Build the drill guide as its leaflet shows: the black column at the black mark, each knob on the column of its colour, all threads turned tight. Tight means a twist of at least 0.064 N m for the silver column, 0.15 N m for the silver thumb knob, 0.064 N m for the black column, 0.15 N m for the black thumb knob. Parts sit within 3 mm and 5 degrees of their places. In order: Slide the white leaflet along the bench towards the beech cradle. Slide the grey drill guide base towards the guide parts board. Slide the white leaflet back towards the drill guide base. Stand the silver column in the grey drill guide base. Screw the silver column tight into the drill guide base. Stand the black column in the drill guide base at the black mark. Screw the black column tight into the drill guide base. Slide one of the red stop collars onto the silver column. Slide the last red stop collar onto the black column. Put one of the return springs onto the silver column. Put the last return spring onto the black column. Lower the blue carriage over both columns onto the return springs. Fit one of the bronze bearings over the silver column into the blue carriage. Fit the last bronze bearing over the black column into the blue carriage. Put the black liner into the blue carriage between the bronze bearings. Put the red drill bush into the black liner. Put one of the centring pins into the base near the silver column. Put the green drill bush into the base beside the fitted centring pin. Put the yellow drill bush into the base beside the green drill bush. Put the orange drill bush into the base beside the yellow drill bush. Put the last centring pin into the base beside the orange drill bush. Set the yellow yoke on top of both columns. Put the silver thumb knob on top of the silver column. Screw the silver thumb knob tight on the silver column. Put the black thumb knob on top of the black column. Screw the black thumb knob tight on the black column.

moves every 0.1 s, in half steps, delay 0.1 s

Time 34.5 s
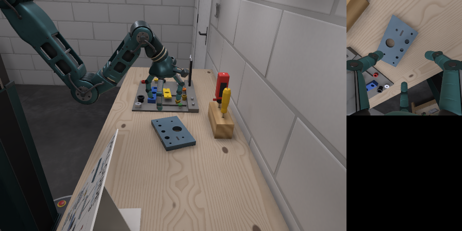C530 R495594437502600498408501460095t500444652i548528652m452528652e431583429

R509468399489506490500t500505500i489494500m511494500
R508464388487508489500t500504500i490494500m510494500
R509462384487508489500t500507500i490494500m510494500
R509462384487508489500t500511500i490494500m510494500
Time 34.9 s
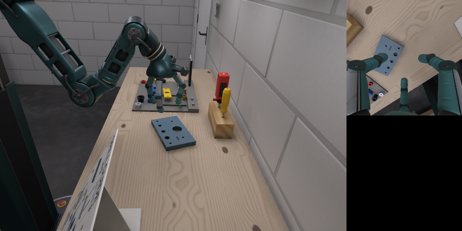C530 R497587414510599490406506465071t500451652i536521652m464521652e433581420

R509464386487508489500t500512500i496498500m504498500
R508464386487508489500t500512500i496498500m504498500
R505464385487506489500t500503499i495497499m505497499
R505464383487506491500t500512496i481489493m519489493
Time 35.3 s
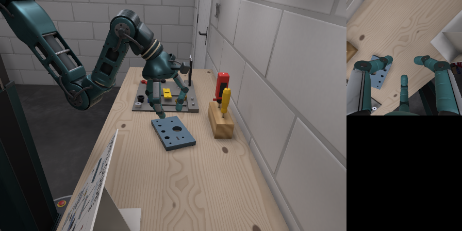C530 R499579389517597480405510470051t500465652i529517652m471517652e436577408

R498466383488506493500t500503500i499499500m501500500
R494466382488504493500t500510498i491495497m508495497
R490468383488504495500t500498502i509505503m491505503
R486468384491502496500m494504502
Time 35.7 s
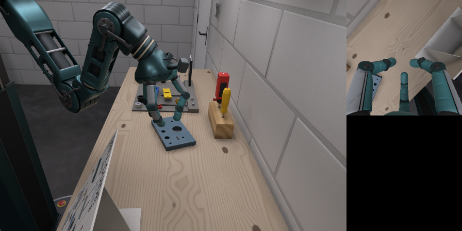C530 R498572363521593471405513472032t500472651i520511650m480511650e436572395

R482470385492500500500
R478470384490500503500
R472472383491500504500
R468474384493498504500
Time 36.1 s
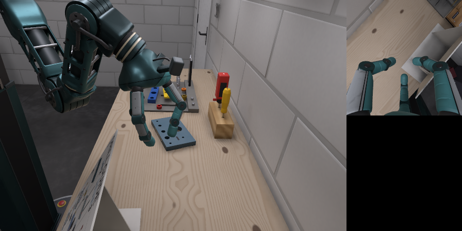C530 R495566341521592466405511472045t500469652i527515652m474515652e435565385

R464476385493498506500
R462476388494498508500
R461476388492496508500
R461476388492496508500
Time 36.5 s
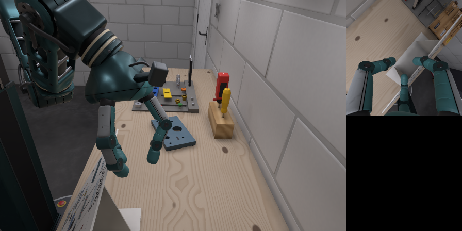C530 R487561315517591462405505470046t500469652i527516652m473515652e432554371

R462480392494496510500
R463484398494496508500
R469506419495498505500
R479528443497498505500
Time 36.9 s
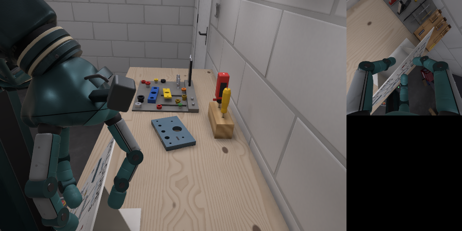C530 R479556291512590459406497467046t500469652i527516652m473515652e428538359

R490538470
R497536488496500501500
R502522499
hold
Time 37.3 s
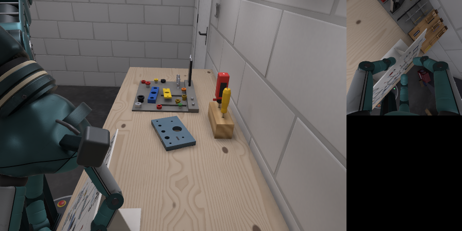C530 R476564283510590457406495466046t500469652i527516652m473515652e425536356

R501498502500500500500
hold
R500500500
hold
hold
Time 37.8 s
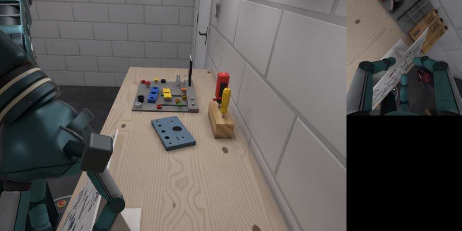C530 R476564283510590457406495466046t500469652i527516652m473515652e425536356

hold
R498512501
R498528501500502500500
R498544501
R498550501500502500500
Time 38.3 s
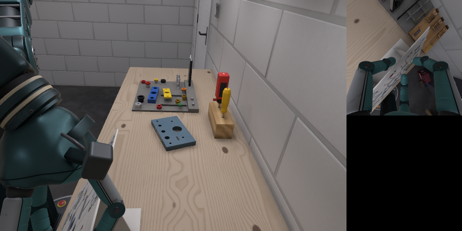C530 R475568283510590457406495467046t500469652i527516652m473515652e425539357

R498544501
R500532500
R500516500
hold
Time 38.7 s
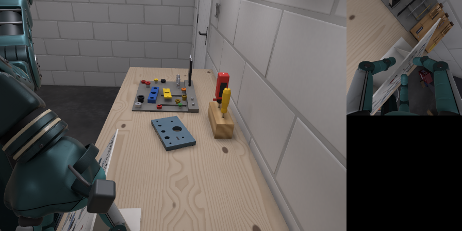C530 R475577283509590457405495468046t500469652i527516652m473515652e424542359

hold
hold
Rt500510500
Rt500514501
Rt500515500
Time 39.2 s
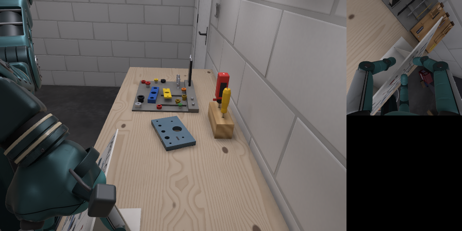C530 R475577283509590457406495468042t500474652i527516652m473515652e424542359

Rt500517497
Rt500518495
Rt500513496
Rt500516494
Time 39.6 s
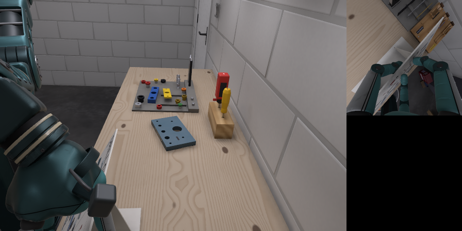C530 R475577283509590457406495468030t500493650i527516652m473515652e424542359

Rt500519491
Rt500521489
Rt500522487i498499500m501500500
Rt500522485i497499500m502499500
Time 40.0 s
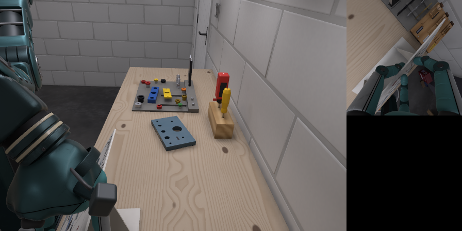C530 R475577283509590457405494468030t500497651i529517652m472516652e424542359

Rt500522483i496499500m503499500
R501502502t500521481i496499500m504499500
R502502514
R503502528
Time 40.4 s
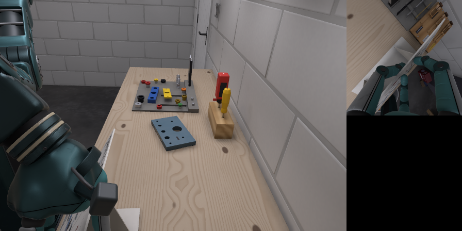C530 R475577283508590456405493469030t500497651i529517652m472516652e425543359

R507500552t500504498
R509502572t500506496
R510502586t500508496i498499500
R510500593t500511494
